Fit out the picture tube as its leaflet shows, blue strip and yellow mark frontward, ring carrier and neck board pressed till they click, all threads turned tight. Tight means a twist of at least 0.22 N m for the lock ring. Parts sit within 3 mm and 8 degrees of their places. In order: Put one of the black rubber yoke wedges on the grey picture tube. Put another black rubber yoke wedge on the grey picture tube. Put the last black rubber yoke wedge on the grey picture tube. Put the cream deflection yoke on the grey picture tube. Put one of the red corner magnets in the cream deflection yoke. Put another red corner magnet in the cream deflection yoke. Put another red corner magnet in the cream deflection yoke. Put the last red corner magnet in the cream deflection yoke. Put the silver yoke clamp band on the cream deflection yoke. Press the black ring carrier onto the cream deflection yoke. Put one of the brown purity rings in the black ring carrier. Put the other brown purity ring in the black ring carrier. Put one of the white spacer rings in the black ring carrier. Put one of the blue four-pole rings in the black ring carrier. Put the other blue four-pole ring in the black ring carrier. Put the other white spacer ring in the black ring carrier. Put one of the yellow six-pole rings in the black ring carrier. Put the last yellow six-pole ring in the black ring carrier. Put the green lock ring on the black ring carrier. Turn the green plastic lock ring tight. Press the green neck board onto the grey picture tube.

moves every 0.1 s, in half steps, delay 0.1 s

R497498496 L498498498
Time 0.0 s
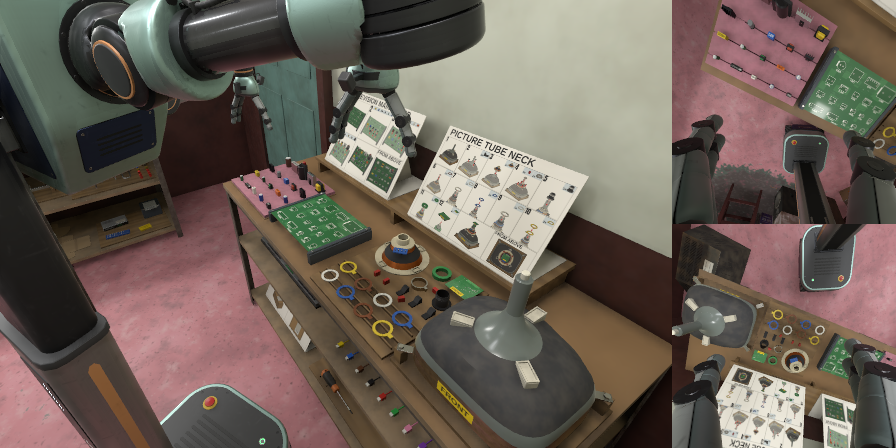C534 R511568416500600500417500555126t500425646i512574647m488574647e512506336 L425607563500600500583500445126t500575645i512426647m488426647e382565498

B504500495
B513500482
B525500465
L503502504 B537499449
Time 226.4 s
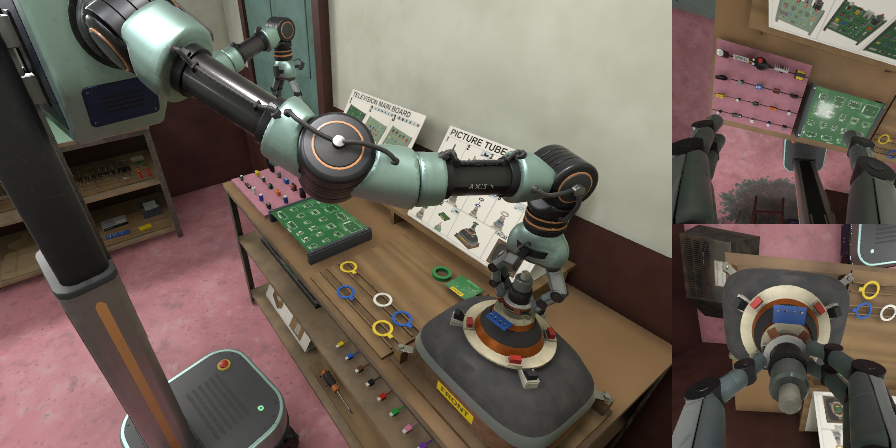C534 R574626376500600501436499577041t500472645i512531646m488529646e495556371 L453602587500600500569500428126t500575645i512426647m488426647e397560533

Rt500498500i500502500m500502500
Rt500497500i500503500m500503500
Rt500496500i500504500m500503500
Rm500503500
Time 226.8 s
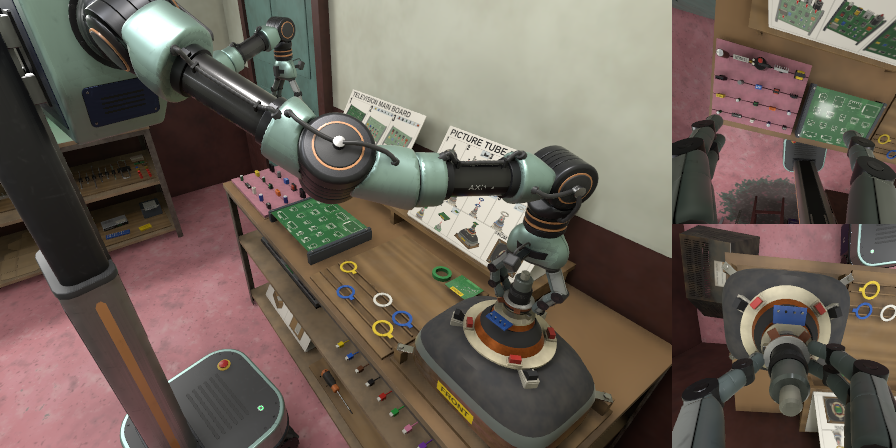C534 R574626376500600501436499577046t500470645i512534646m488532646e495556371 L454602587500600500569500428126t500575645i512426647m488426647e397560533

Ri500501500
Rt500497500i500498500m500501500
Ri500498500
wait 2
R496474501
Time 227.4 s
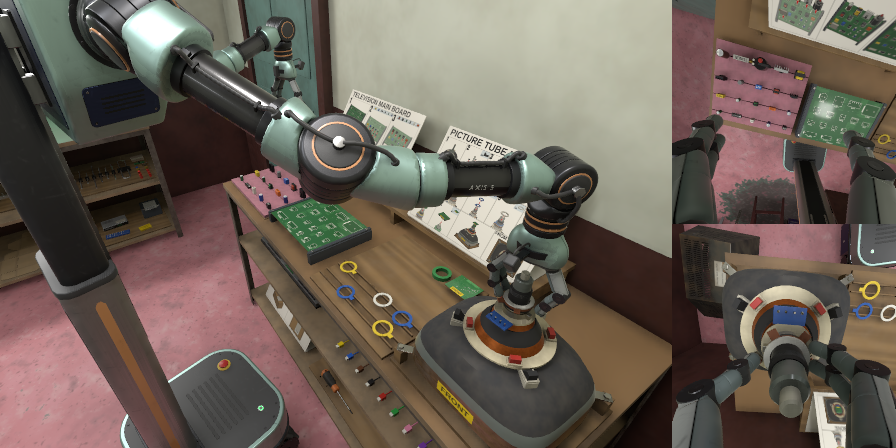C534 R574626376500600501436499577052t500465645i512534646m488534646e495556371 L454602587500600500569500428126t500575645i512426647m488426647e397560533

R496450501t500499500i500501500m500501500
R494432499500502500500
R491430497500504500500
R483448495500508500500
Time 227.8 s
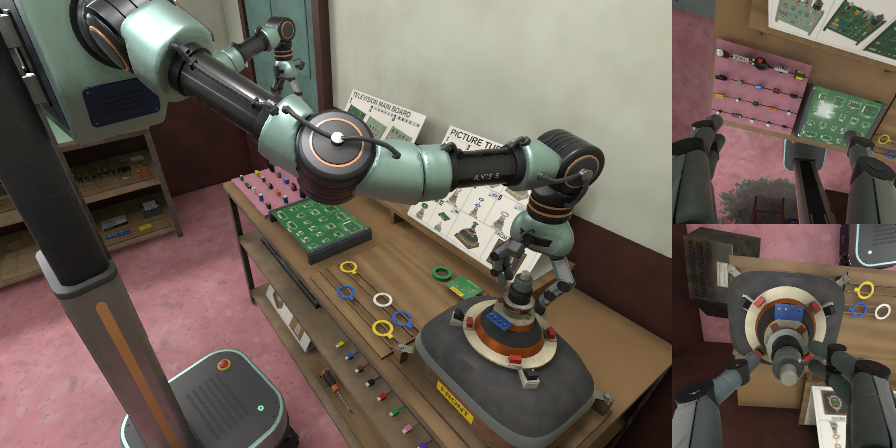C534 R574618376500600501436500577053t500464645i512535646m488535646e494553367 L454602587500600500569500428126t500575645i512426647m488426647e397560533

R468478493502514500500
R451512496502524500500
R435538500500532500500
R428556518500538502500
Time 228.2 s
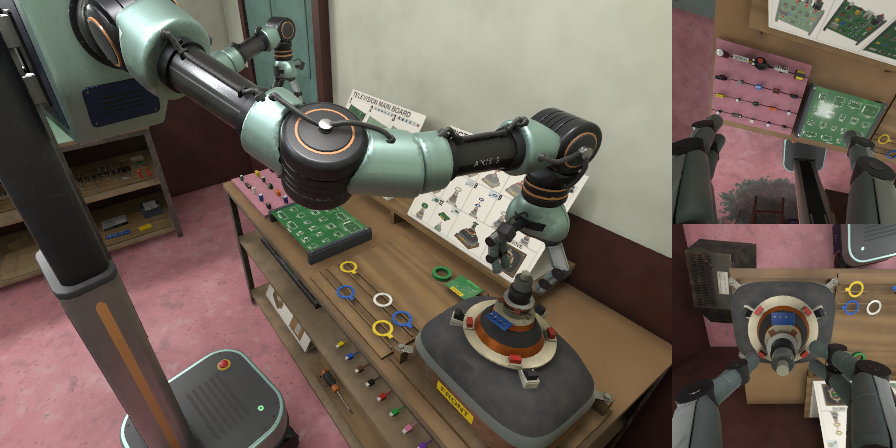C534 R569613375501600501445500583054t500464645i512535646m488535646e490548356 L454602587500600500569500428126t500575645i512426647m488426647e397560533

R429560538502540502500
R434562557502542502500
R444560568500542500500
R451560575500544500500
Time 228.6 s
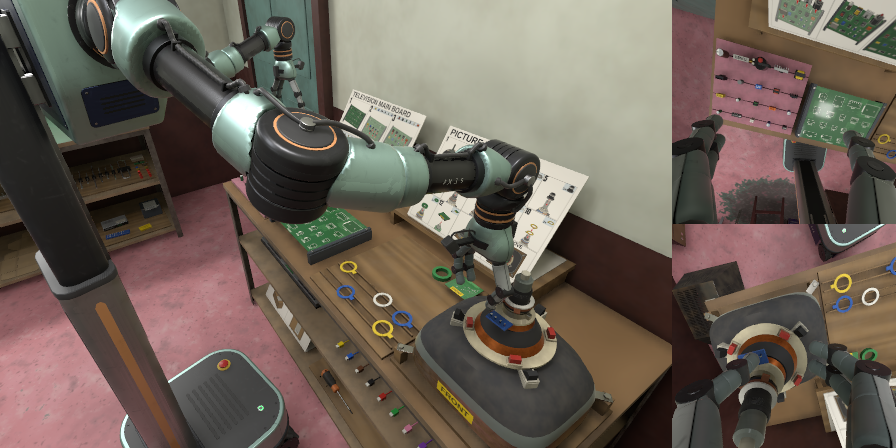C534 R555626382500600501470500596054t500464645i512535646m488535646e484548348 L453602587500600500569500428126t500575645i512426647m488426647e397560533

R456558578500544500500
R457558574500542500500
R459562571500542500500
R458566569500542500500
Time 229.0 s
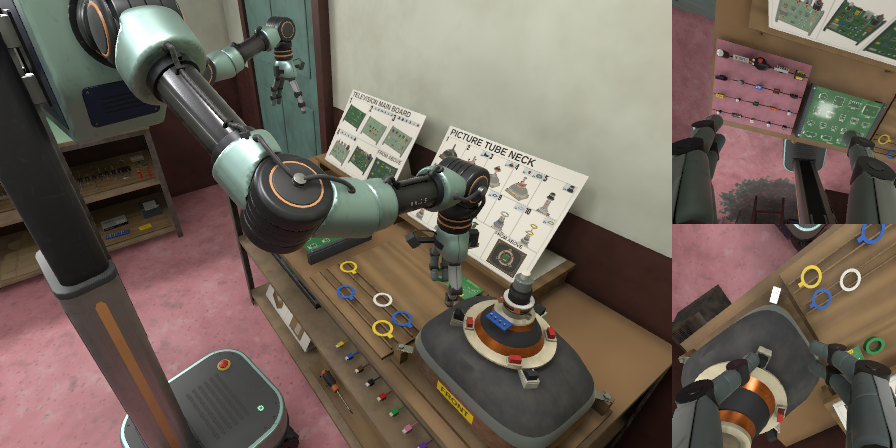C534 R545639398500600500502500600054t500464645i512535646m488535646e479565356 L454602587500600500569500428126t500575645i512426647m488426647e397560533

R460570567500542500500
R459576563500544500500
R462580557500542500500
R465584548500534500500
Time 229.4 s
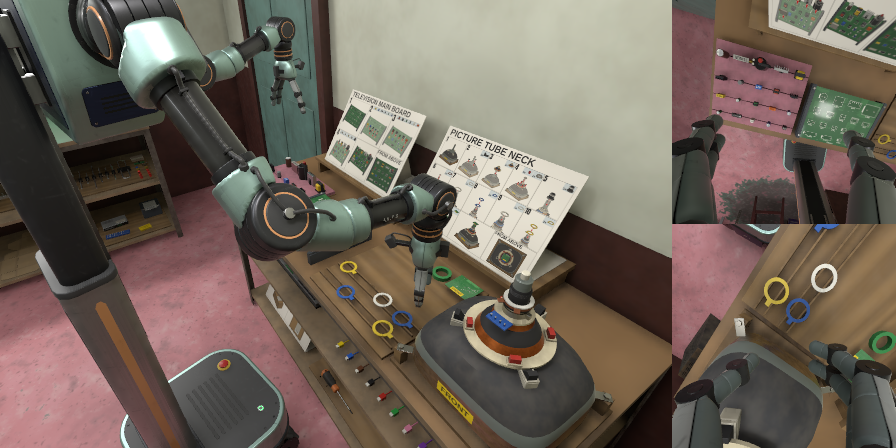C534 R537655412500600500533500595054t500464645i512535646m488535646e472579370 L454602587500600500569500428126t500575645i512426647m488426647e397560533

R469586537500524498500
R478574526502514498500
R484556513
R492528503
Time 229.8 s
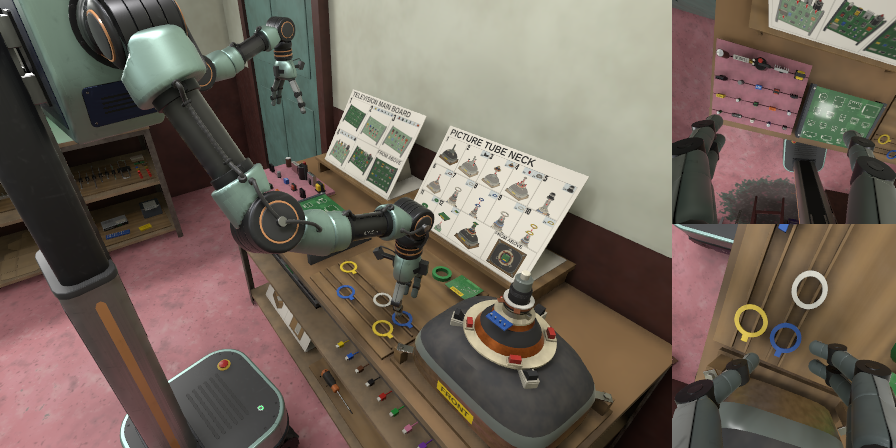C534 R531673420500600500550500587054t500464645i512535646m488535646e466587382 L454602587500600500569500428126t500575645i512426647m488426647e397560533

R496508501500500500500
hold
hold
hold
